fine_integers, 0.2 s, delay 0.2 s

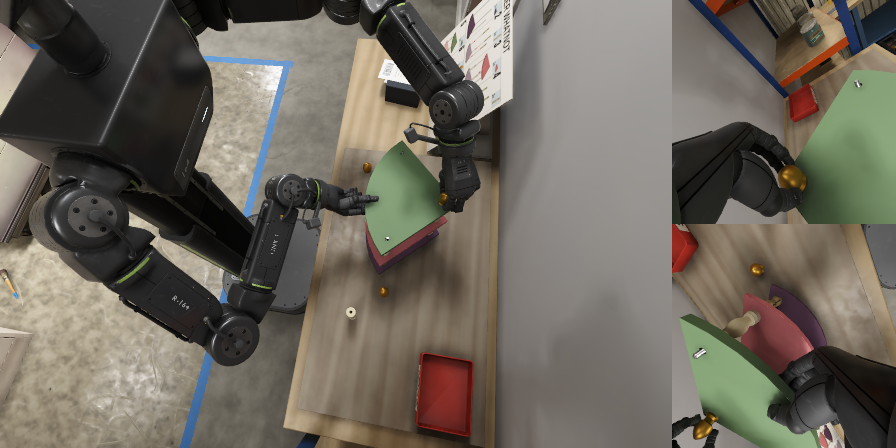R 463 -2 234, 95 31 2, 2 1 -100, 7, tips 13 30 104, 21 49 105, 6 49 105, -9 36 47, -18 35 42. L 613 12 263, 0 2 -100, -39 92 1, 21, tips 12 -22 105, 20 -56 105, 6 -56 105, -9 -34 53, -18 -33 48. Base. Camera 491 -308 941, -14 32 -94, 98 17 -8
46277,-224,23365,-13211,9646,-9813,685,1334,2982,10411,2107,4927,10475,593,4927,10464,-853,3573,4677,-1817,3472,4248,61261,1217,26314,-6280,30738,240,2086,1194,-2241,10456,1969,-5607,10517,553,-5568,10530,-875,-3404,5347,-1790,-3273,4830,0,0,0

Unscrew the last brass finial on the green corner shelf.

46263,-209,23357,-13209,9649,-9810,0,1488,4887,9613,1942,4212,10209,482,3942,9974,-864,3593,4648,-1784,3473,4248,61367,1025,26340,-18658,25259,92,479,1402,-3293,10140,1941,-5141,10410,508,-5089,10328,-869,-3398,5059,-1742,-3275,4519,-2,-6,2
